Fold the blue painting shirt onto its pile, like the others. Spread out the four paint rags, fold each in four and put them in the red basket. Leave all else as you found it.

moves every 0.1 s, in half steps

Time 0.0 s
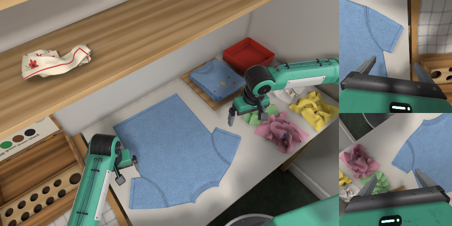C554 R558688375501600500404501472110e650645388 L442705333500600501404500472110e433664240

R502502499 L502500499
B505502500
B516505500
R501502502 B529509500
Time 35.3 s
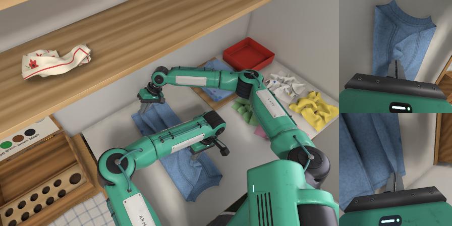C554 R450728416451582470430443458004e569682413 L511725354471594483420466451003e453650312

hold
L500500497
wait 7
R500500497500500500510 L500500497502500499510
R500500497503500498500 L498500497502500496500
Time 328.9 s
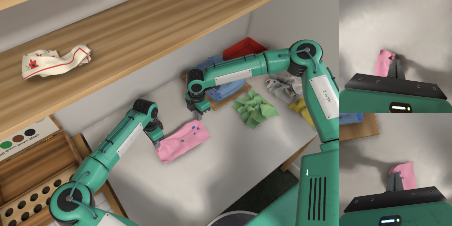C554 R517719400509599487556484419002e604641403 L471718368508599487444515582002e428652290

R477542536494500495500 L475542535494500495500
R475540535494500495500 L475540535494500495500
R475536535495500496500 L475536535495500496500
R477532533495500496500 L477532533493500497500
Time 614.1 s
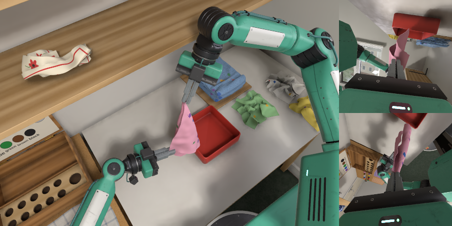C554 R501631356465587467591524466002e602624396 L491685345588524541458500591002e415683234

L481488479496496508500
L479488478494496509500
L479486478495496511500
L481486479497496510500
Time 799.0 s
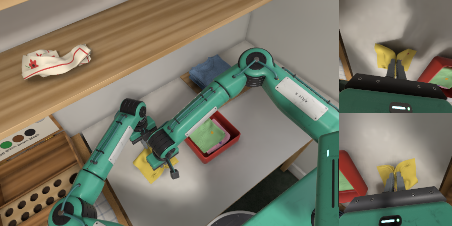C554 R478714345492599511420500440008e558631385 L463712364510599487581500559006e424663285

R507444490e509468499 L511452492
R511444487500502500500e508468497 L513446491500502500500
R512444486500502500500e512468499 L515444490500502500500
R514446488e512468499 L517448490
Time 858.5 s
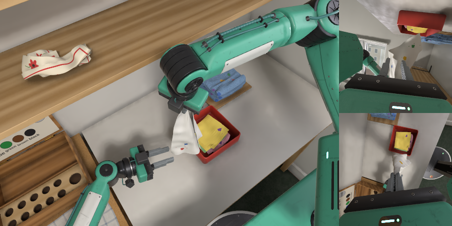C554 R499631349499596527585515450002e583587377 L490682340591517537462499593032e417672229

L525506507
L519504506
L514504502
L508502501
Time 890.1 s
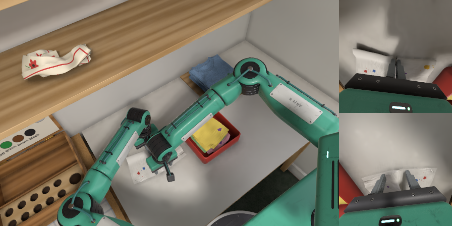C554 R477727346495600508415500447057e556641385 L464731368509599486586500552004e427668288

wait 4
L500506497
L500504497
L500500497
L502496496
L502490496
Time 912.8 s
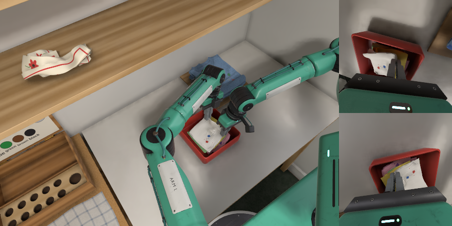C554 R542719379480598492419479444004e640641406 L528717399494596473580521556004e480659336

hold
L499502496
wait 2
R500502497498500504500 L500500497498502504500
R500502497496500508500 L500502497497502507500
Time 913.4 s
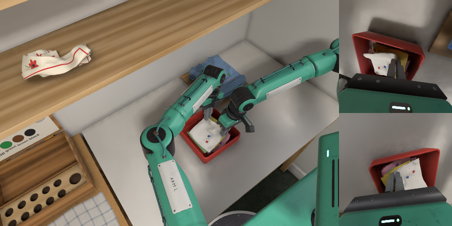C554 R542719379479597491420478445004e641641406 L528717398492596472581523555004e480659336

R502504499494500512500 L502504499496500512500
R502504499492500513500 L500506500494500516500
R502504499490500514500 L502506499494502516500
R502504499490500514500 L502504499494502516500
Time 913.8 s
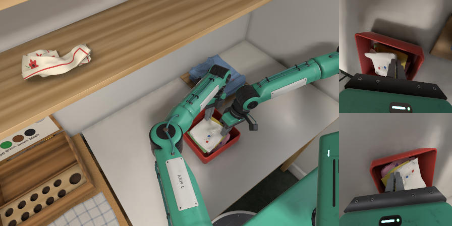C554 R543720379470594485422467446004e647645404 L529719399481593469578533553004e487658338

R499504498492500513500 L500502497495502513500
R499502498496500508510 L500502497497500510510
R500502497498500504503 L499502498499500506503
R502500499 L502500499500500503504
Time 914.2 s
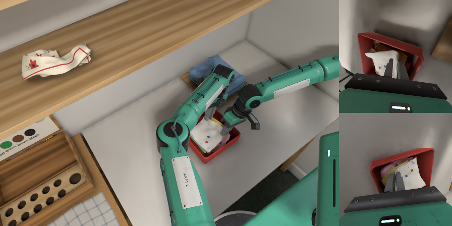C554 R543720379465592482424461448007e651647403 L529719399476591467576539552014e492658339

R506498501500500500507 L506498501
R508496504500500500515 L507494503502500499506
R512492506500500497500 L512490506
R516488508502500496500 L517488510502500496500
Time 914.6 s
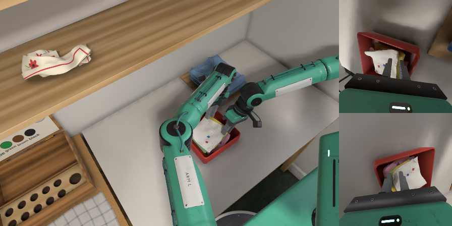C554 R545719381466592482424462448020e653647402 L531717400476591467576539552020e494657340

R520484511505500494500 L520484511505500494500e514484502
R520480511507500490500 L519480509507500490500
R512478506508500487500 L512478506508500487500
R506478501510500486497e479468505 L507478503508500484497
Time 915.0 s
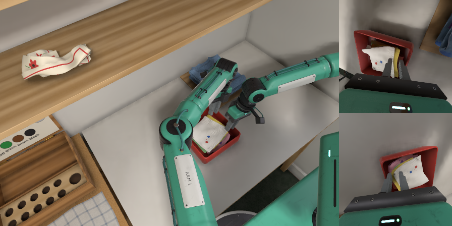C554 R549715383471595486422469446020e654643402 L534713403482594471578531554020e494655340

R502478499511500485500 L502476499508500484500
R500476497511500485500 L499476496509500481500
R498478497511500485500 L498478494507500483500
R495478493511500485497 L494478495508498484497
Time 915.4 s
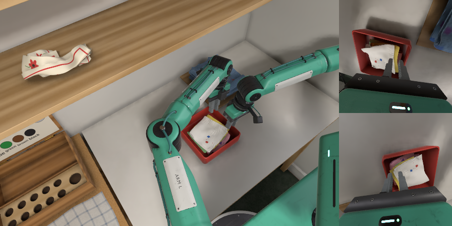C554 R549710383482598494419482444017e648637403 L535708403494597477581518555017e485654338

R493482493509500489500 L493482493506498488500
R493488493504500492500 L493488493503500490500
R497496495502500496500 L498494494
L499500496502500499500
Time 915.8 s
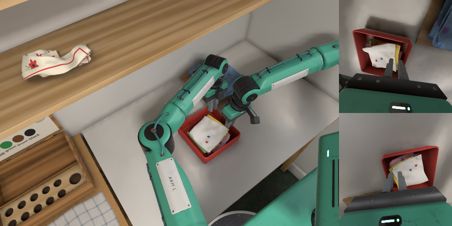C554 R547707382488599498418489444014e643634404 L533705402501598480582511556014e480653336

hold
hold
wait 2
R498500497
R495500496
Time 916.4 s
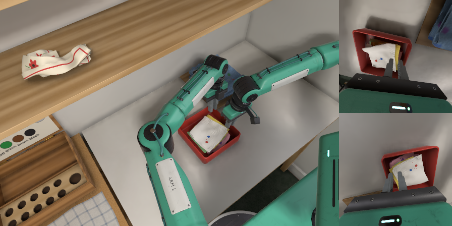C554 R547707382488599498418489444014e642634404 L533705402501598480582511556014e479654336

hold
hold
hold
R502500499 L487498489502500499503
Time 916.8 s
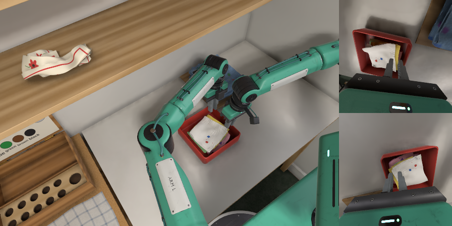C554 R547707382488599498418489444014e642634404 L533705402501598480582511556014e479654336

R503500500500500497500 L472494478503498498507
R504498502 L455490464505498497500e437494473
R505498504500500497503 L445488453505498494506e422494462
R506498505502500496500 L437488446507498493500e411498450
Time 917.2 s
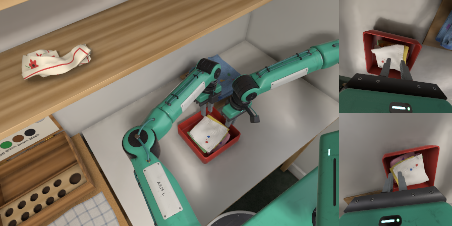C554 R548706383489599498418490444014e642633404 L526704397503599483582508557027e466653330

R507500507502500496500 L434488441508496494506e408502443
R507500510500500497500e503498498 L433486437507494495500e411500440
R506502513499500496500e500496500 L435486436505492497505e422500438
R503500518501500494500 L438484433503490498500e432498438
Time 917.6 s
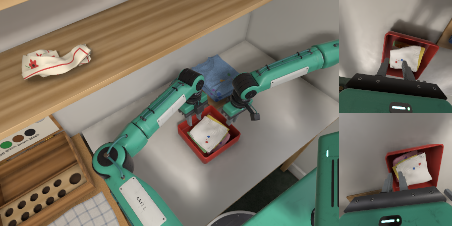C554 R549706386493600499418493443017e643632404 L511700383508599490579500561038e447653317

R501506519 L439490431499490498505e436498437
R497506524502500496500 L441488427497488500500
R497508527501500494503 L444488424498488501504
R494504529 L446482423500488500500
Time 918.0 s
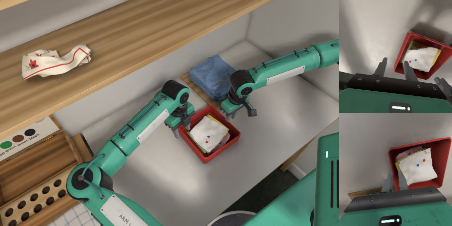C554 R549707390496600499418496443018e642633404 L500698370509599490575500567047e434653302

R496510525500500497500 L447486422500488500505
R495510521502500496500 L447488422498488501500
R497510517502500496500 L449486421497488500505e458490420
R498510511500500497500 L452484421499488498500e461484417
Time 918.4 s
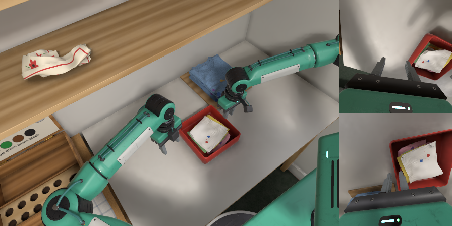C554 R548709396499600500418499443020e640634405 L487694351510599491567500574057e423652284

R499510506500500497500e487498502 L453484423499488498506
R500510503 L455482422499486498500
R498508501 L456478424499486498505
R500512497 L458480420497486500500
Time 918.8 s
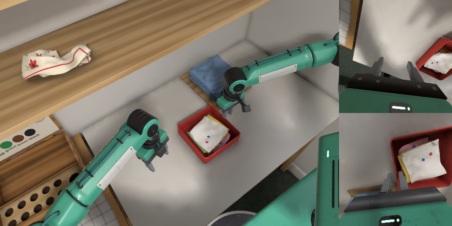C554 R548711397500600500418500443020e638634405 L477690335512599492560499580068e416650265

R502512499 L458478420497486500505
R500512500 L461476420499486498500
R500512500 L461476420499486498505
R500512497 L466476424499486498500
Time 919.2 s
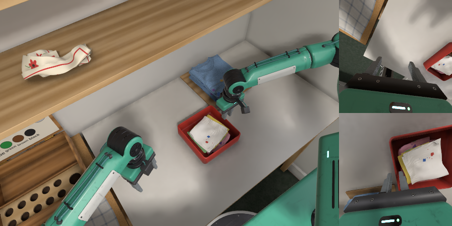C554 R548713398500600500418500443020e638635405 L469686320513599493552499585078e414649243

R502512499 L469476429499486498500
R502510499 L477482443497490500500
R502506499 L485488462497494500500
L493494480
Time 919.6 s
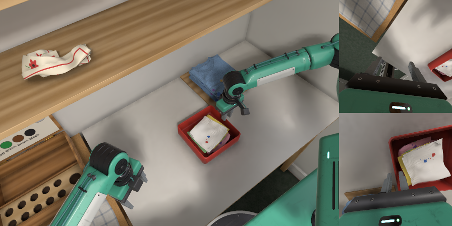C554 R548715397500600500418500443020e638636406 L462681306515599493544500590078e415648228

L500498493499498498503
hold
R502502499
hold
hold
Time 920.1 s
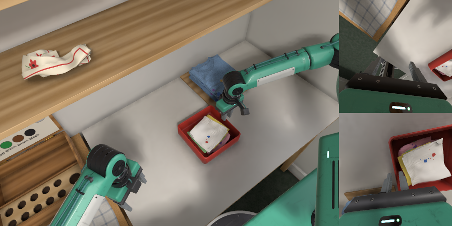C554 R548715397500600500418500443020e637636406 L462681305516598493543500590081e415648227

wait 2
R504502502 L503502500
hold
L504502499
hold
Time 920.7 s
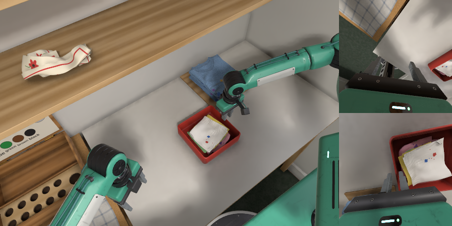C554 R548715398500600500418500443020e638636406 L462681306516598493543500590081e415648227

hold
R502506499
R502510499
R502518499
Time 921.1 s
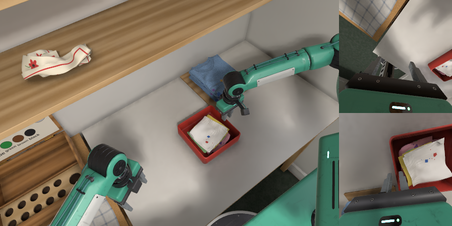C554 R548716398500600500418500443020e638637406 L462681306516598493543500590081e415648227

R500524497
R502528496
R502528499
R503528500
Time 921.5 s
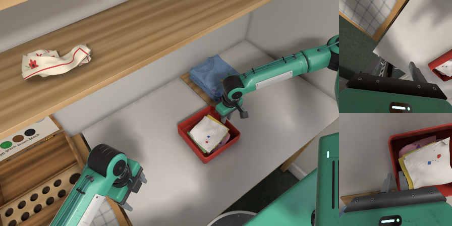C554 R548722398500600500418500443020e637639406 L462681306516598493543500590081e415648227

R502526499
R502520499
R502514499500500500492e496496501
R502508499
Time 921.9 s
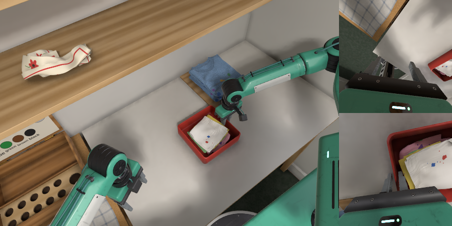C554 R548726398500600500418500443012e636641406 L462681306516598493543500590081e415648227

R499502498
hold
hold
R502502499501500502488
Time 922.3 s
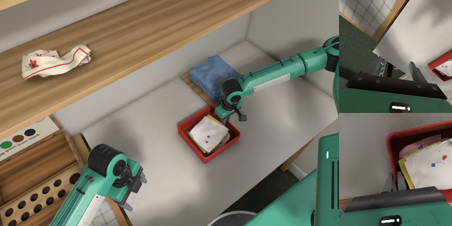C554 R548726397500600500418500443012e635641407 L462681306516598493543500590081e415648228

R500502497
hold
hold
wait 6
R499494498
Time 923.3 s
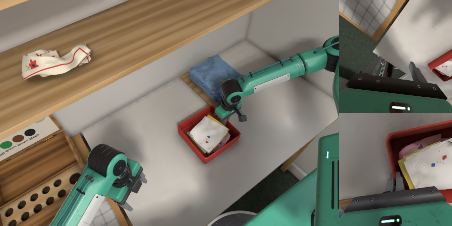C554 R548726397500600500418500443005e635641407 L462681306516598493543500590081e415648228

R500484497
R502472499
R502466499 L502500499
R502460499
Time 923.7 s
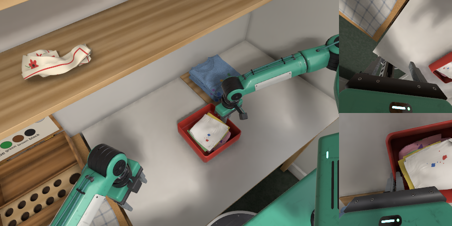C554 R547721397500600501418501443005e636639406 L462681306516598493543500590081e415648228

R502458499
R504458499498502501500
R507460500
R511460505498504501500
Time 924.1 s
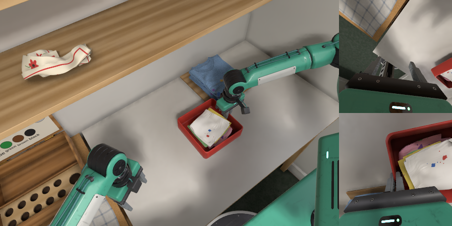C554 R548712397500600500417500444005e639635405 L462681306516598493543500590081e415648228

R516464506e517478493
R523464508500504500500
R527464510
R528468512500504503500
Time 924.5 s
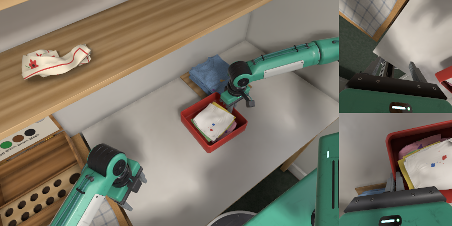C554 R552704399501600500416501446005e644631404 L462681306516598493543500590081e415648228

R527472510
R523478508
R516484506500502500500
R510492503
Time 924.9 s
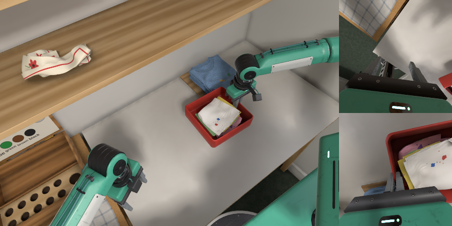C554 R557700402500600500415500447005e649630402 L462681306516598493543500590081e415648228

hold
hold
hold
R511500505500504503500
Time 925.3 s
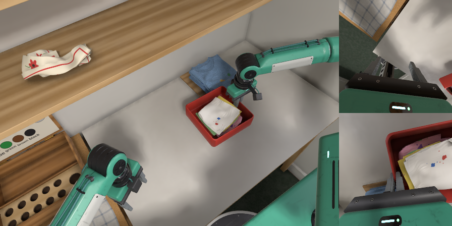C554 R557699402501600500415501448005e650630402 L462681306516598493543500590081e415648228

R522498511500508503500
R537496521500512503500
R547494528498516501500
R555494532498520501500e545500480
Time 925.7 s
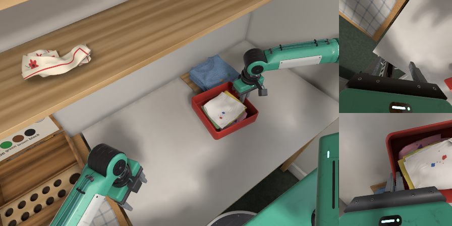C554 R566698407500600500410500457005e657632399 L462681306516598493543500590081e415648228

R556496534500522500500
R556494534501522502500
R555496532498522501500
R553496534498522501500
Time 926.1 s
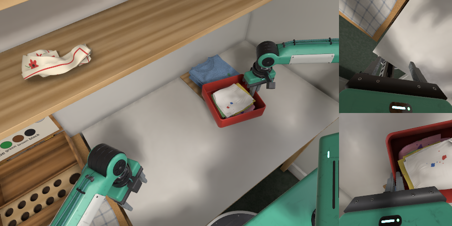C554 R577697415500600499404500473005e667633395 L462681306516598493543500590081e415648228

R550496533500522500500
R549496531501522502500
R548496530501522502500
R548496530501522502500e524502483
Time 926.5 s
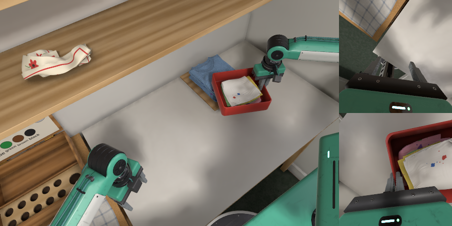C554 R588697422500600500401500489005e675636390 L462681306516598493543500590081e415648228

R545496529498522501500
R544496528498522501500
R543498526501522502500
R540500526501522502500
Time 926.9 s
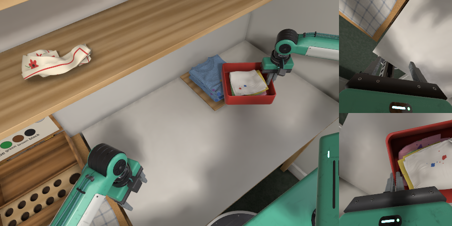C554 R597696428500600500400500506005e681637387 L462681306516598493543500590081e415648228

R538500527501522502500
R535500529500522500500
R532500531500522500500
R529500534501522502500
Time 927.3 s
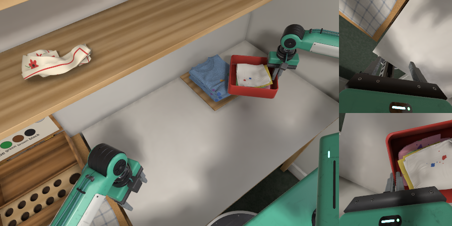C554 R604696434500600499402501520005e683639385 L462681306516598493543500590081e415648228

R528498536501522502500
R525498539501524502500
R520500542501524502500e490490507
R517500544501522502500
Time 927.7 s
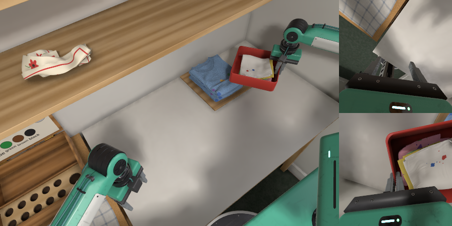C554 R610696443500600499407500537005e683639385 L463681306516598493543500590081e415648228

R514500544501522502500
R514500544501522502500
R512500545501524502500
R508500546501524502500
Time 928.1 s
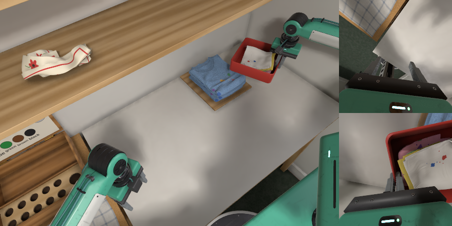C554 R613697454500600499416500554005e680638387 L463681306516598493543500590081e415648228

R505500545501522502500
R504500544503522500500
R503502542503522500500
R498504543501520502500
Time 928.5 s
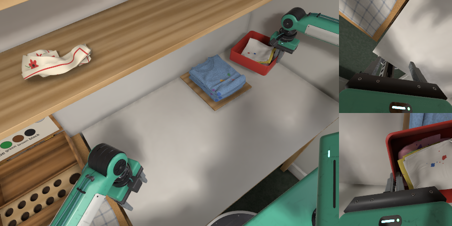C554 R614697463500600499425500566005e674637391 L462681306516598493543500590081e415648228

R496510547501520502500
R493520552500520500500e448496530
R488528555502518499500e440500533
R485534552503516500500e444504528
